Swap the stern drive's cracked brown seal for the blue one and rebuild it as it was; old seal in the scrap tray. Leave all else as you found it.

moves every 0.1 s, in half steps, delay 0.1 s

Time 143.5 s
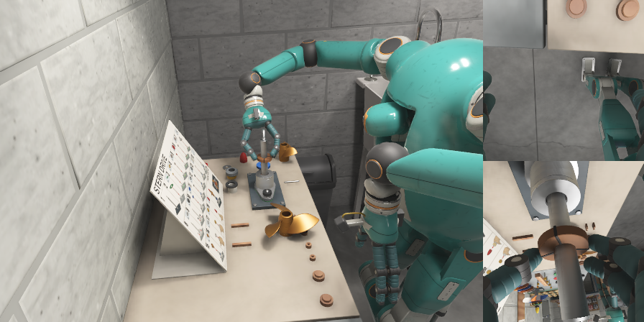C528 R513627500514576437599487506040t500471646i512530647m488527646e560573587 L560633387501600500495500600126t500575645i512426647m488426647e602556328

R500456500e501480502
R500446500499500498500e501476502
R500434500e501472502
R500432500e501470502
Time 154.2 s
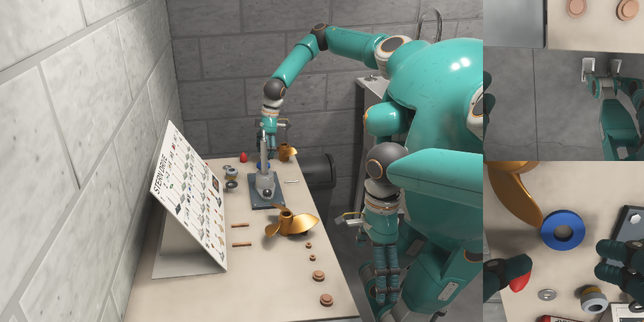C528 R514651541481598491523496403054t500464634i512535635m488535634e572561595 L560633387501600500495500600126t500575645i512426647m488426647e602556328

R502534499
R500528500
R500516500
hold
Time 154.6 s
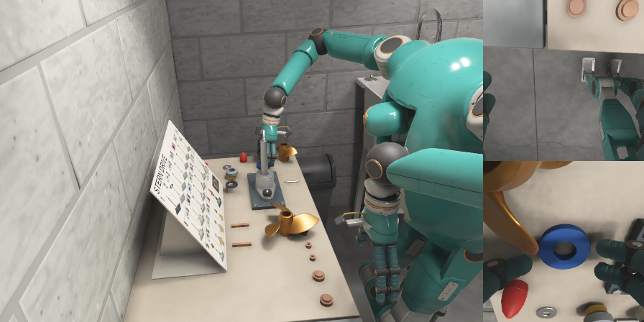C528 R514658541481598491523496403054t500464634i512535635m488535634e570565595 L560633387501600500495500600126t500575645i512426647m488426647e602556328

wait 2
R500502500
R500506500
R500510500
R500510500
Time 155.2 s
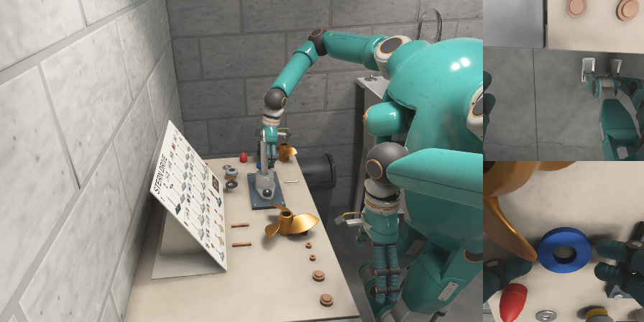C528 R514658541481598491523496403054t500464634i512535635m488535634e570566595 L560633387501600500495500600126t500575645i512426647m488426647e602556328

R500510500
R500510500
R500500500
hold
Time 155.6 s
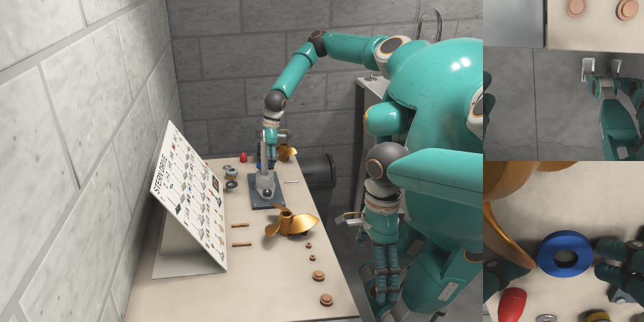C528 R514660541481598491523496403054t500464633i512535634m488535634e570567594 L560633387501600500495500600126t500575645i512426647m488426647e602556328

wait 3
R500500500
Rt500502498i500495496m500496496
R500504500t500502500i500498500m500499500
R500506500t500504500i500497500m500497500
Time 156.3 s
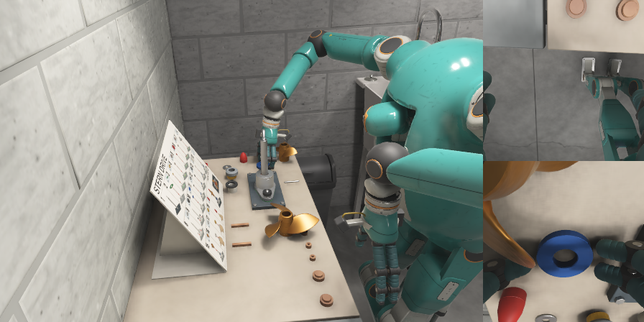C528 R514660541481598491523496403053t500464633i512534634m488534633e570567594 L560633387501600500495500600126t500575645i512426647m488426647e602556328

R500508500t500506499i500496500m500496500
R502508499i500496498
hold
R501506502t500502499i500497499m500498498
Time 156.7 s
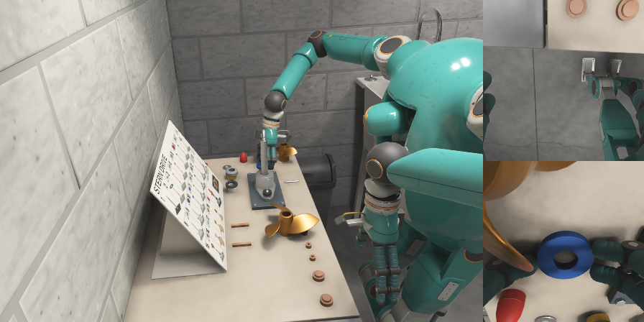C528 R514661541481598491523496403043t500470631i512531632m488530633e570567594 L560633387501600500495500600126t500575645i512426647m488426647e602556328

Rt500504497i500494498m500496497
Rt500505497m500495497
Rt500503498m500497499
Ri500497500m500499500
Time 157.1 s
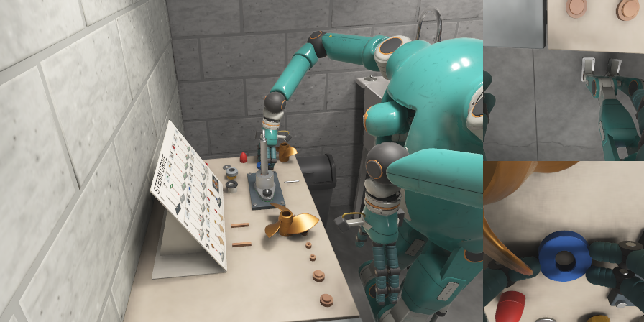C528 R514661541481598491523495403038t500472629i512528631m488526630e570567594 L560633387501600500495500600126t500575645i512426647m488426647e602556328

R500500500t500501500
R500490500t500500501i500498500
R500478500
R503466500
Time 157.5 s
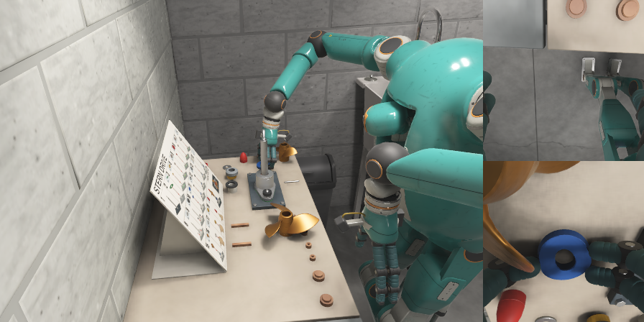C528 R514660541481598491523496403038t500472630i512528631m488526630e570567594 L560633387501600500495500600126t500575645i512426647m488426647e602556328

R506456501t500501499
R508434501500498500500
R512414503500496500500
R511398502500492500500m500501500
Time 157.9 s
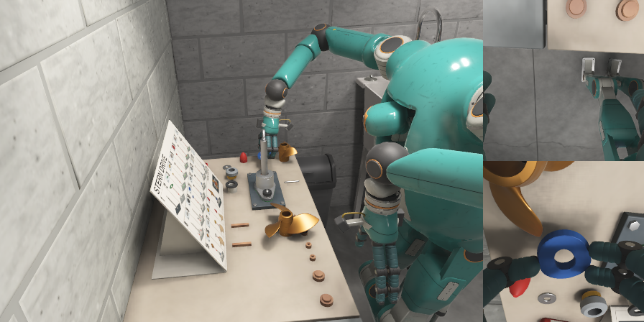C528 R516648541481598491524496403038t500472630i512528631m488526630e573562596 L560633387501600500495500600126t500575645i512426647m488426647e602556328

R508392501502488499500
R499390498502482499500
R492390496500476500500
R488392487500472500500
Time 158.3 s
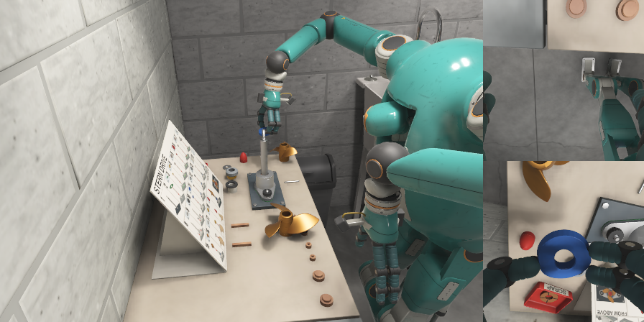C528 R516625541482598489534496406039t500472629i512528631m488526630e579552598 L560633387501600500495500600126t500575645i512426647m488426647e602556328

R488396471500470500500e485474486
R490420443499470498500e463482478
R492442416500470500500e439494466
R493468398500472500500e428500457
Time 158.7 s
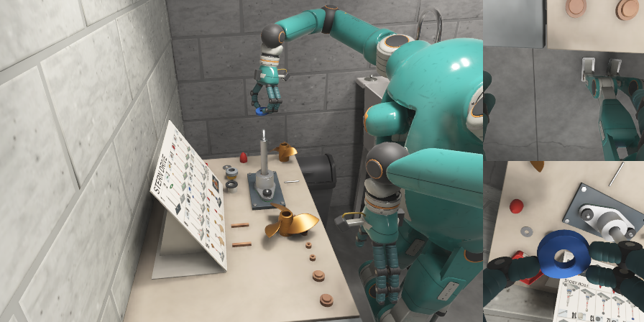C528 R514605532485598485554496416039t500472629i512528631m488526630e576546595 L560633387500600500495500600126t500575645i512426647m488426647e602556328

R494492392502474499500
R494500395500476500500
R497512402500476500500
R500510423498482501500
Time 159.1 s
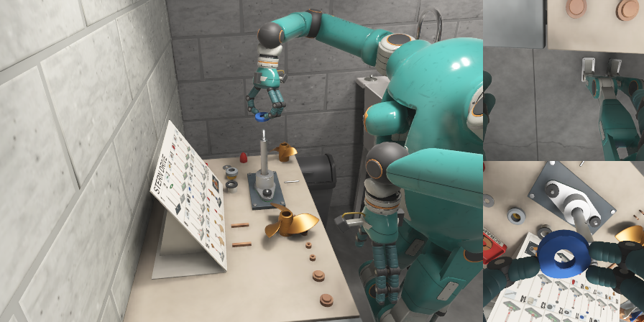C528 R513603510488598483569496428039t500472629i512528631m488526630e560548585 L560633387501600500495500600126t500575645i512426647m488426647e602556328

R498506444498488501500
R498504471500494500500
hold
hold
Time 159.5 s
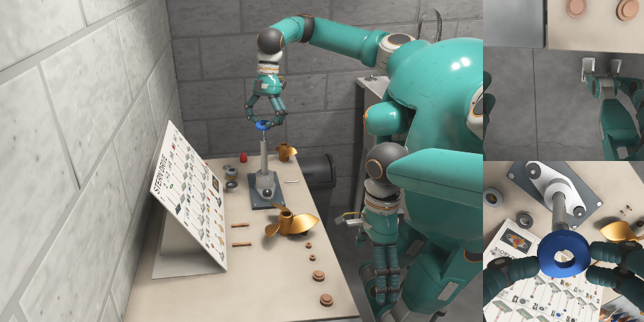C528 R513604500489598482575496434039t500472629i512528631m488526630e552550577 L560633387501600500495500600126t500575645i512426647m488426647e602556328

hold
hold
hold
R502512503
R503526508
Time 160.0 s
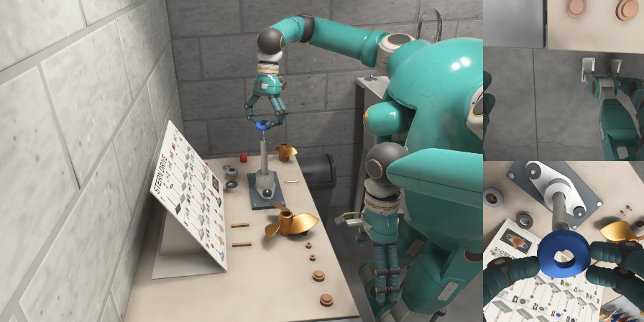C528 R513605500489598482575496434039t500472629i512528631m488526630e552550577 L560633387501600500495500600126t500575645i512426647m488426647e602556328

R502540506e503510508
R501546502
R500542500
R499534498
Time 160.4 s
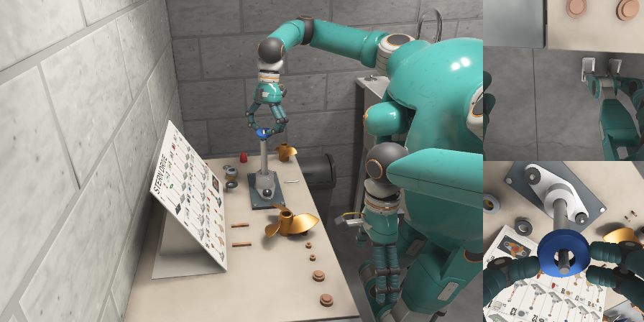C528 R514612501489598482575496434039t500472629i512528631m488526630e552552578 L560633387501600500495500600126t500575645i512426647m488426647e602556328

R500528500
R500526500
R500528500496500501500t500501500
R500534500491500504500
